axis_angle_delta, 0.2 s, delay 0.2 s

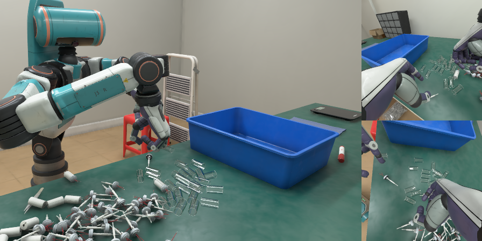R 469 -399 102, -53 4 -85, 85 12 -52, 2, tips 17 33 104, 18 63 104, 6 36 86, -9 31 78, -18 32 70. L 463 -244 113, 2 -53 -85, -100 -4 1, 15, tips 15 -24 122, 15 -71 123, 7 -36 86, -8 -31 78, -18 -33 70. Camera 603 -1140 413, -4 95 -29, 100 6 3

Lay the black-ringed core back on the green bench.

right position: 0.0 0.0 0.0; thumb: 0.0 0.0 0.0; index: 0.0 0.1 0.0; middle: 0.0 0.0 0.0; ring: 0.0 0.0 0.0; little: 0.0 0.0 0.0
left position: 0.0 0.0 0.3; rotation: -0.99 0.03 -0.12 0.1; gripper: 1.5; thumb: 0.0 -0.1 0.0; index: 0.0 0.0 0.0; middle: 0.0 0.0 0.0; ring: 0.0 0.1 -0.1; little: 0.0 0.0 0.0
